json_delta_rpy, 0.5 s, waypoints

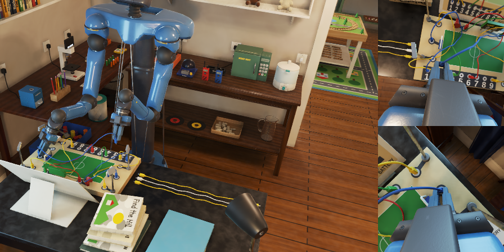R 642 -275 61, 45 -29 -84, -55 -84 0, 12. L 534 119 191, 53 0 -85, -1 -100 0, 12. Base. Camera 1937 829 1306, -81 -19 -55, -28 96 8

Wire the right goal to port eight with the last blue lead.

{"right": {"position": {"x": 0.2, "y": -0.9, "z": -15.5}, "rotation": {"roll": 0.2, "pitch": 0.6, "yaw": -0.1}, "grip": 0.00}, "left": {"position": {"x": 1.3, "y": -0.9, "z": -0.8}, "rotation": {"roll": 0.0, "pitch": 0.0, "yaw": 0.5}, "grip": 0.00}, "base": {"forward": 0.0, "left": -0.1, "turn_left": 0.0}}
